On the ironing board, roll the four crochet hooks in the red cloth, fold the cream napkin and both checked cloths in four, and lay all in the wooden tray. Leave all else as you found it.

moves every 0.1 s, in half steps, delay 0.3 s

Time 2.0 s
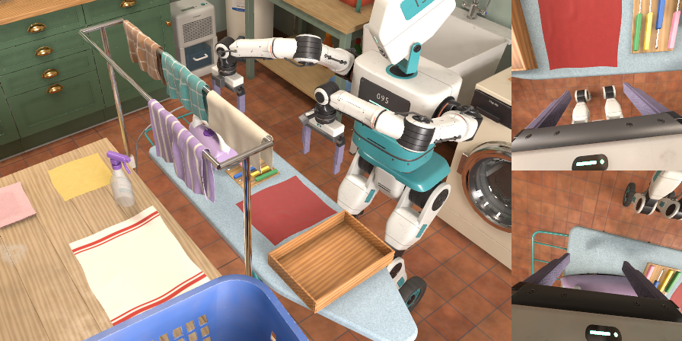C541 R474784659500600500564500424128e539700626 L552783587500600500435500576128e606715534

hold
L500500500500498500500
R500498500 L502498498500494500497
R502494500500498500500 L502496494500486500500
R504492500500496500495 L505496492500478500496
R504490502 L507494490500472500500
R504488502500498500497 L507492488500468500497
R504488500500496500500 L509492487500466500500
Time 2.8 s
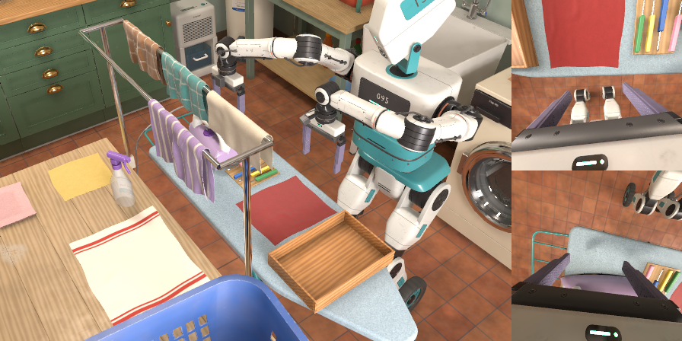C541 R474783659500600500565500424128e539700626 L552783586500600500433500574125e606715534

R504488500500494500500 L509494487500464500496
R504488500 L507492486500464500500
R506490500500496500495 L507492488500464500497
R506490500500496500500 L509494489500464500500
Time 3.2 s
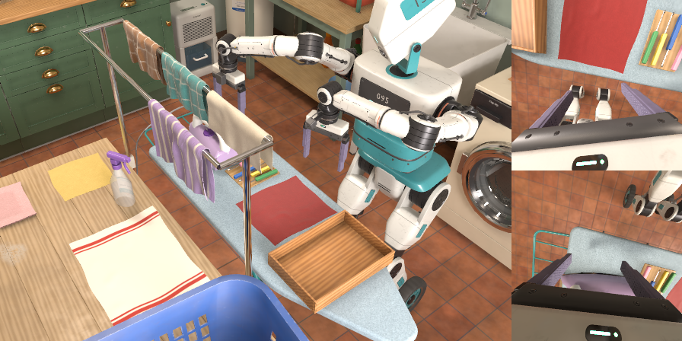C541 R475781659500600500567500426120e541699626 L554781584500600500416500554118e609713532

R504490502500496500500 L509494487500464500496
R504490502500496500500 L509492487500466500500e514484497
R504490500500496500495 L509492487500466500497e516482497
R504488500500496500500 L509494487500464500500
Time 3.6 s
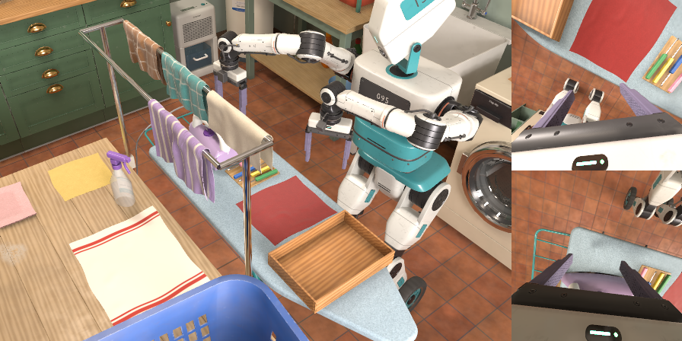C541 R476778659500600500569500428115e542697626 L555780581500600500405500531111e612711531

R504490500500496500500 L509494487500464500496
R504490500500496500500 L509496487500466498500
R504490502500496500495 L509496487500466498497
R504490502500496500500 L509494487500464500500
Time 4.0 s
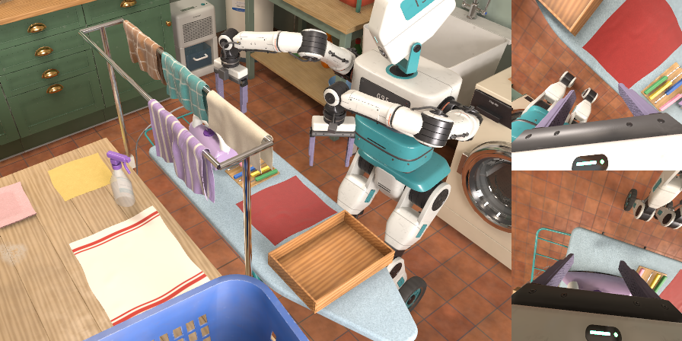C541 R477776659500600500572500430110e543696626 L558778578499600500400499501104e615707530

R506492500500496500500 L509494487500464500496
R506492500500496500500 L509496487500464500500
R504492500500496500495 L509496485500464500497
R502492500500496500500 L509496485500466500500
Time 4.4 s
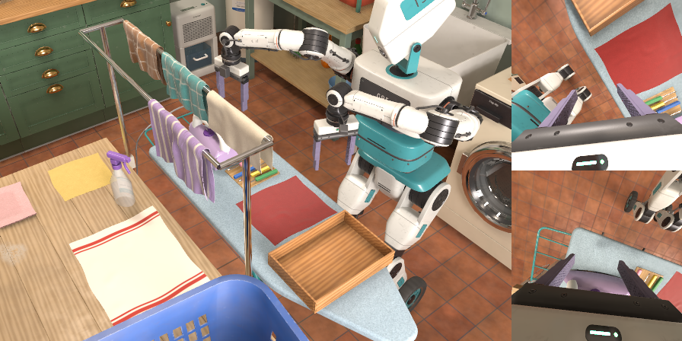C541 R477774660500600500574500433105e544695627 L560777575500600500404500473097e619706528

R504492500500496500500 L509496487500466500497e516484499
R504492500500496500500 L509496487500464500500
R504492502500496500497 L509496487498464500500
R504492502500496500500 L509498485500466500500
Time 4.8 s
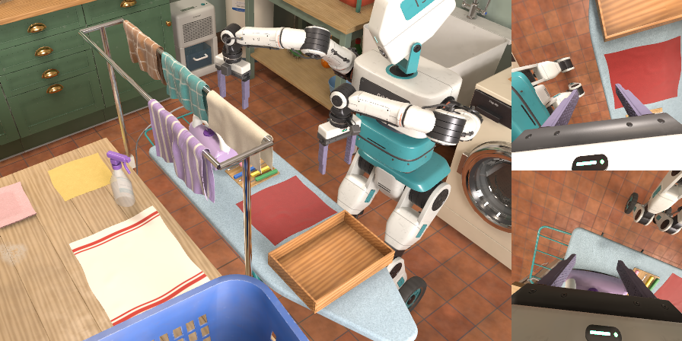C541 R478772660500600500576500435100e545694627 L561776572500600500413500451090e622704527

R504492500500496500500 L509498483500466500495
R504494498500496500500 L511496483500464500500
R504494500500496500496 L511496485500464500497
R504494500500496500500 L509498485500464500500
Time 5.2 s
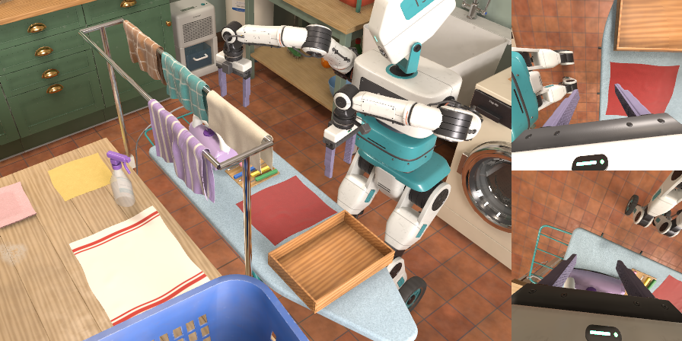C541 R479770660500600500578500437097e546693627 L564776569500600500432500427087e626701527

R504494500500496500500 L509498483500466500500
R504494500500496500500 L511496483500466500500
R504492500500496500497 L511496483500464500495e518486503
R504492500500496500500 L511498485500464500500
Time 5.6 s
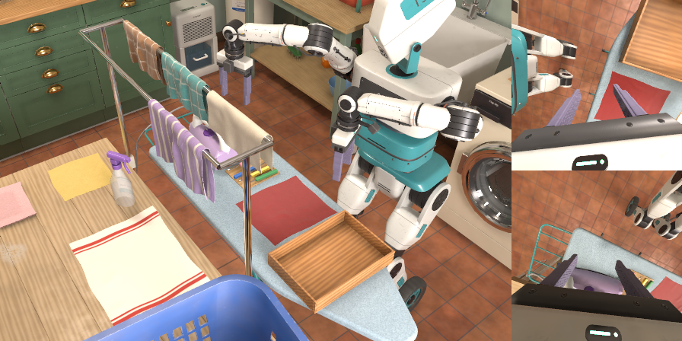C541 R480768660500600500580500440093e547692627 L566775565500600500455500411079e630700525

R502494500500496500500 L511498483500464500497
R504496500500496500500 L511498483500464498500
R504494500500496500497 L511498483500466498497
R504494502500496500500 L509498485498466500500
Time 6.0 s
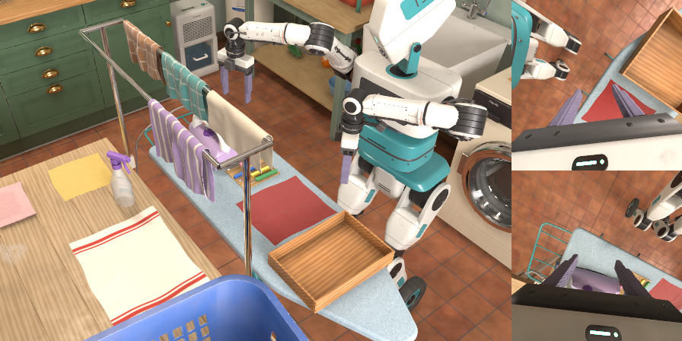C541 R481767660500600500581500442090e548691627 L568774561500600500478500402074e634697525

R504494500500496500500 L509498485498464500500
R502496500500496500500e504492506 L511498485500464500500
R502496500500496500497 L511498485500466500495
R504494500500496500500 L509498487500466500500
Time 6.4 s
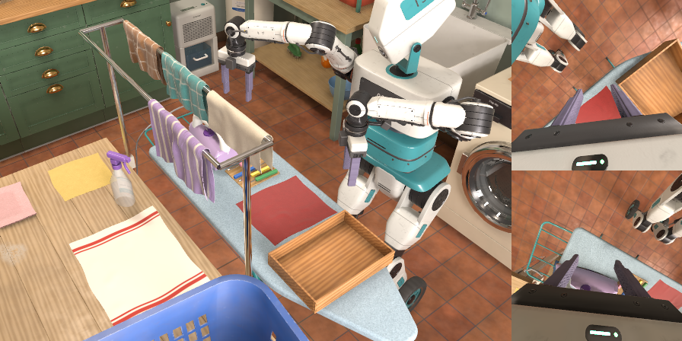C541 R482766660500600500583500445087e549691627 L571774558500600500505500400068e638696525

R504494500502496498500 L509500487500464500497
R504494500502496500500 L511500487500464500500
R502496500500496500500 L509500489500464500500e514486507
R502496500498496500500 L509500491500464500500
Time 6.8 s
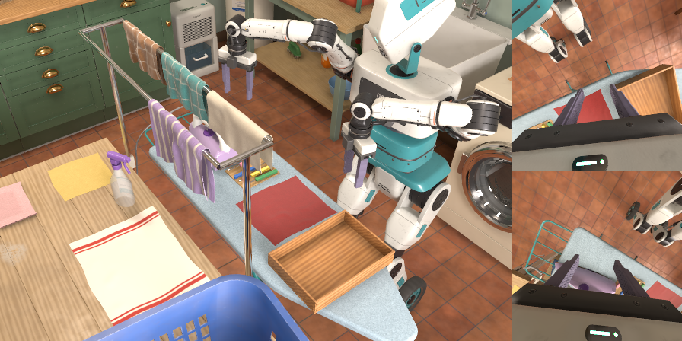C541 R482765660499600500585500447084e550689628 L573773554500600500532500405063e641695524

R502496500500496500497 L509500491498466500497
R504496500500496500500 L509500489500466500500
R504494500500496500497 L507500488500464500500
R504494500500496500497 L507500490500464500500
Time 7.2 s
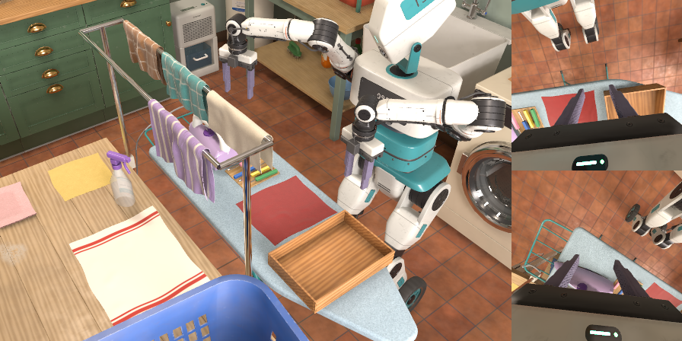C541 R483763660500600500587500451084e551689628 L575773552500600500561500420060e645693525

R504496500500496500500 L509500493500466500496
R504496500500496500500 L509500491500464500500
R502496500500496500500 L507498490500464500500
R502496500500496500500 L507500492500466498500
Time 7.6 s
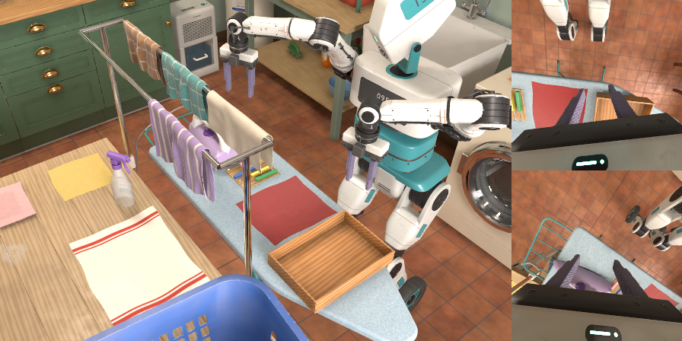C541 R484762660500600500588500453081e552688628 L577773549500600500578500437057e647691526

R502496500500496500500 L509500493500466498497
R504496498500496500500 L507500490498464500500
R504494498500496500500 L507500490498464500500e510502497
R502494500500496500500 L507500492500466500500e509508493
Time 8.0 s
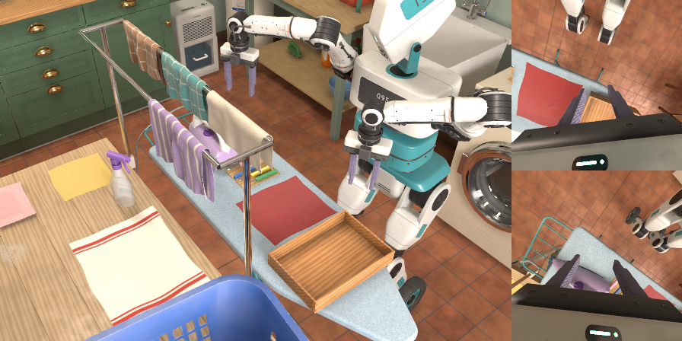C541 R485761661500600500590500456081e553687629 L579773547500600500593500464053e649690527

R502496500500496500500 L507500492500464500497e509506493
R502496500500496500500 L507500492500464500500e508502497
R504496500500496500500 L506500494500466500500e508504497
R504496498500496500500 L506500494500464500500
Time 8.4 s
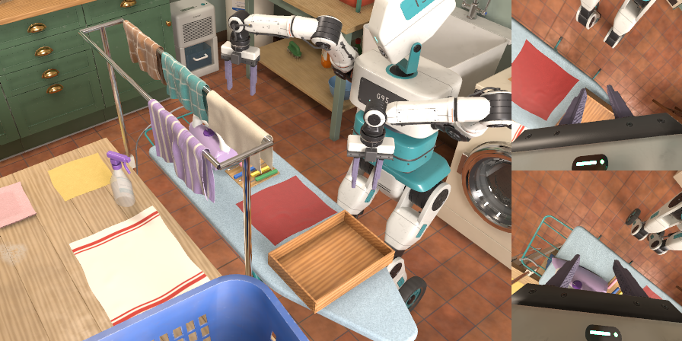C541 R485760660500600500591500459081e553687629 L580773545500600500600500491050e651690526

R502496498500496500500 L505500492500464500497e506504494
R502498500500496500500 L505500492500466500500e506506494
R502498500500496500500 L504500494500466500500e506506494
R502498500500496500500 L504500494500466500500
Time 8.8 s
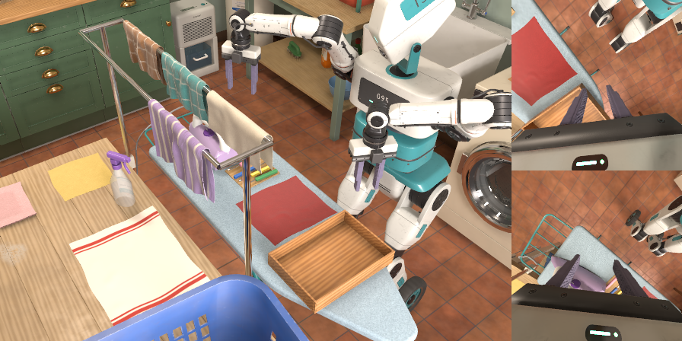C541 R486759660500600500592500462081e554687629 L582773544500600500598500519047e653690526

R502496500500496500500 L504500496500470500500
L502500498500478500500
R502498500500498500500 L500500498500486500500
L500500498
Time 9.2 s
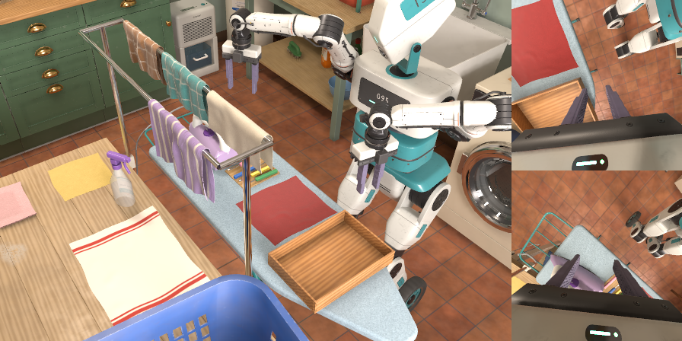C541 R486759660500600500594500465081e555686629 L583773542500600500590500544044e654691525

L502500500500498500500
hold
L500500500
hold
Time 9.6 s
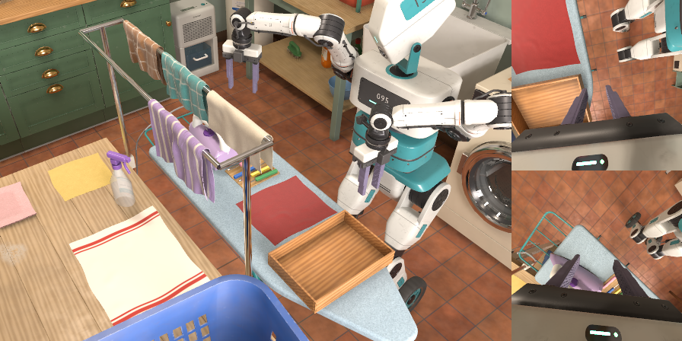C541 R487758660500600500594500466081e555686629 L583773542500600500584500555044e655691525

R500504506502500498500
R501508514504500494500
R502516530511498491500
R505524548515496485500
R507530565520496479500e455518509
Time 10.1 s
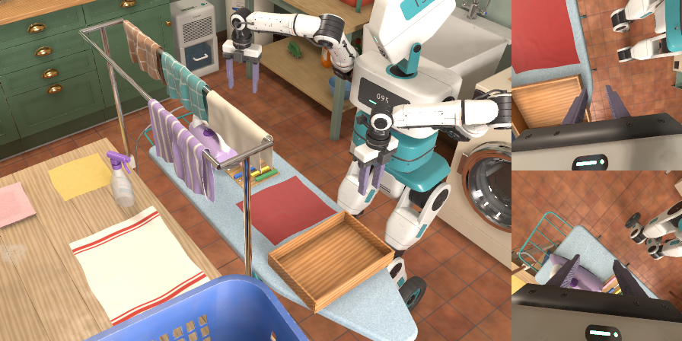C541 R487759661500600500594500466081e555686629 L583773542500600500583500555044e655691525

R509532575524494476500e449526510
R509530577526494474500e447534506
R511526577526494474500e447538506
R511520575526494474500e452540505
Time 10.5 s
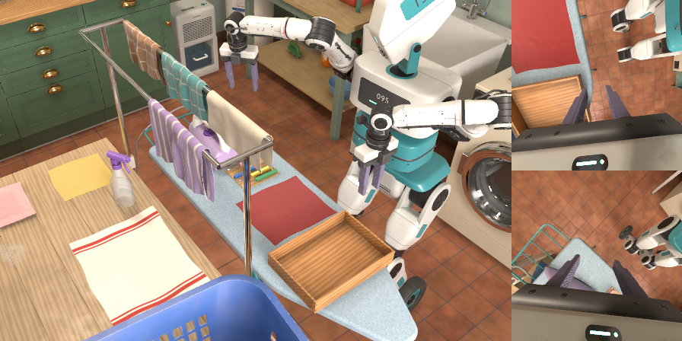C541 R488763669509599509594494468081e547689630 L583773542500600500583500555044e655691525

R511512575528494474500e456542505
R511504573526494474500
R511498569524496474500
R513492569526498474500
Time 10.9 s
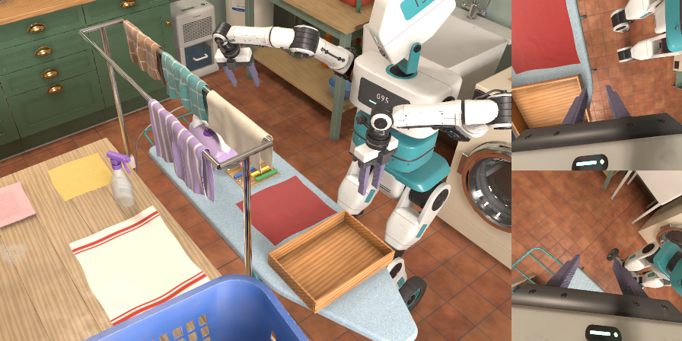C541 R490769688530590531593479470081e536697632 L583773542500600500583500555044e655691525

R515488569526498472500
R515484569524498472500
R515482569524498472500e469538520
R515480565524498474500
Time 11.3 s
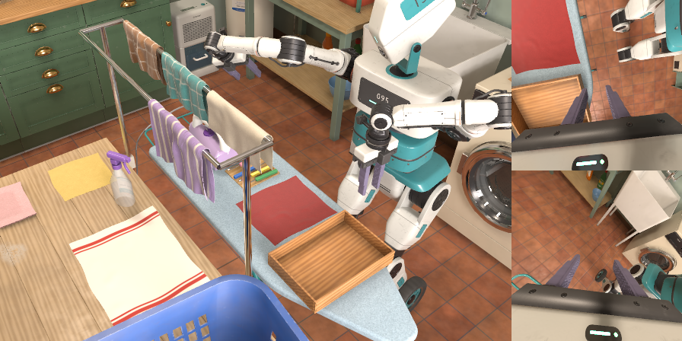C541 R493769704546575548588467467081e526707634 L583773542500600500583500555044e655691525

R514478561524498474500
R510476557524498472500
R506476551524498472500
R503474544524500472500
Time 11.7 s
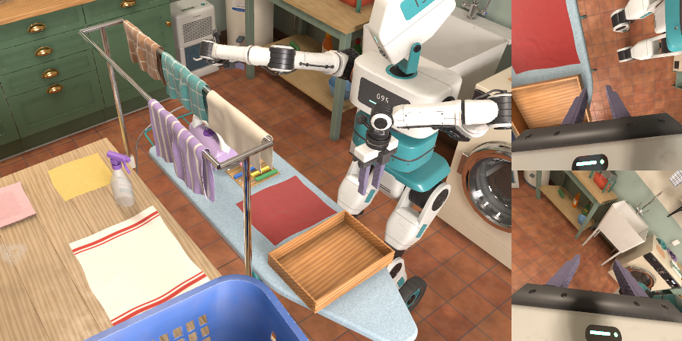C541 R496765719559553561580455461081e519716639 L583773542500600500583500555044e655691525

R499470538524502472500
R498466534524502472500
R498462532524502472500e484540527
R498458530524504472500
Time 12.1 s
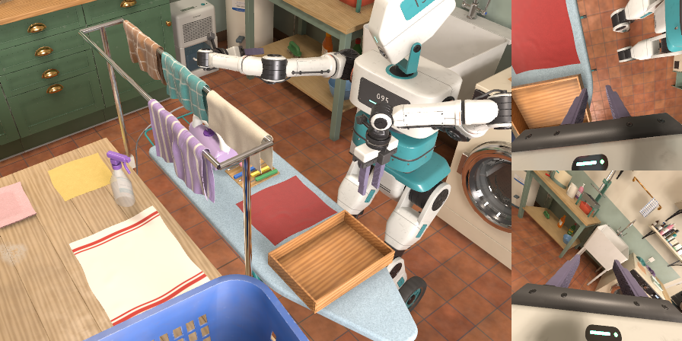C541 R498760729567530568571447454081e513728643 L583773542500600500583500555044e655691525

R496454530524504472500
R494454526524502472500
R492454522524502474500
R493454520524504474500
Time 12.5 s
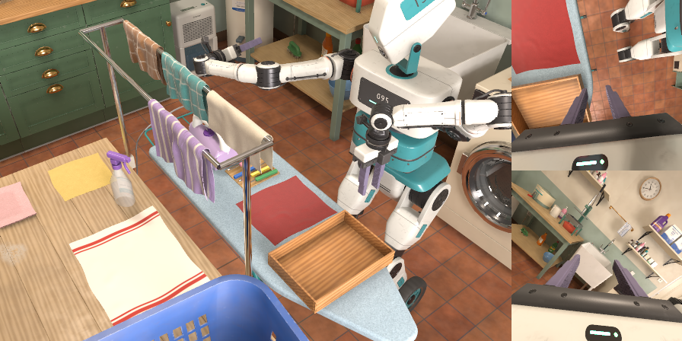C541 R497751738573498569556442440081e509738649 L583773542500600500583500555044e655691525

R491456515524504472500
R489460511526504472500
R488464505526504474500
R484466501526506474500e500534532
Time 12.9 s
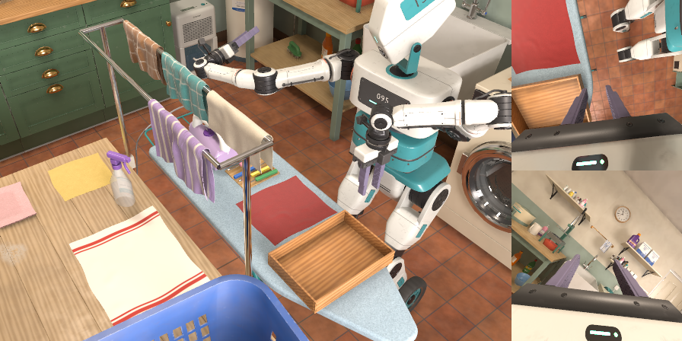C541 R496741743571471564542444428081e507748655 L583773542500600500583500555044e655691525

R478466496526506474500
R474468492526506474500
R473468488526506476500
R469470486528506476500
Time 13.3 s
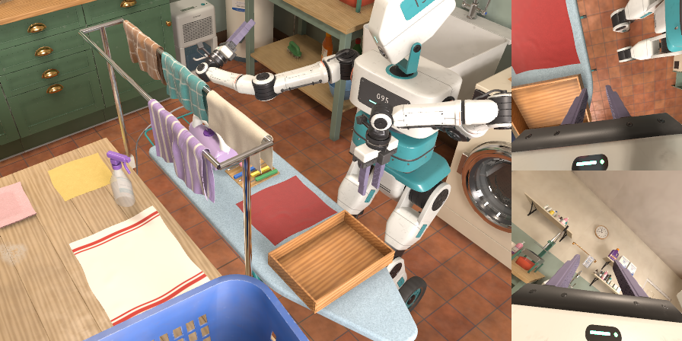C541 R493732744565445553528453416081e507757662 L583773542500600500583500555044e655691525

R467472482528508474500
R465476480526508474500
R467480478526506476500
R467486478528506476500
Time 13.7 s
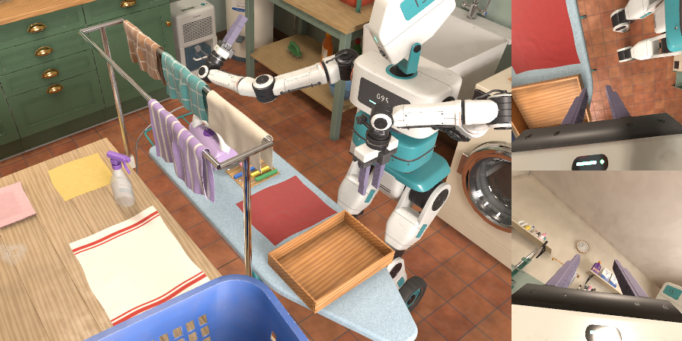C541 R487725742555424536516467407081e508764671 L583773542500600500583500555044e655691525

R469494478528506476500
R479498484519504481500e507514519
R491498491e500504506
R498498498502500498500e500500502
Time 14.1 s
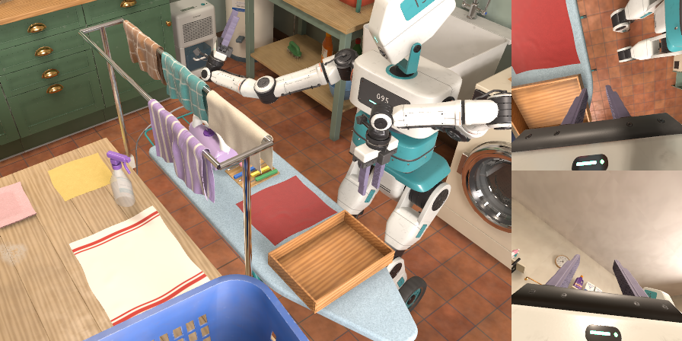C541 R479721737540410516506485401081e510771679 L583773542500600500583500555044e655691525

hold
hold
R498500498502502500500
R487506489513504493500
